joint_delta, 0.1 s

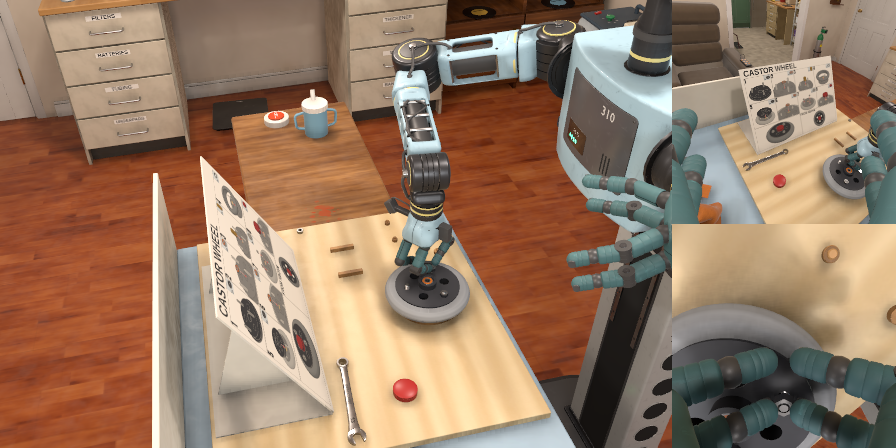R joints 80 29 -98 110 77 -81 -135, 389 -52 57, 0 0 -100, -80 -60 0, 6, tips 19 -11 109, 19 11 109, -19 11 109, -19 -12 109. L joints -4 48 72 134 -68 91 -90, 334 346 445, 78 -56 -28, -55 -83 11, 112, tips 19 66 131, 19 -66 131, -19 -66 131, -19 66 131. Torso joints 741. Base. Camera 721 883 942, -14 -78 -62, -98 21 -4

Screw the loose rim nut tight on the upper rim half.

R498499501501499498521494t500505500i500495500m500501500r500499500 B500500500
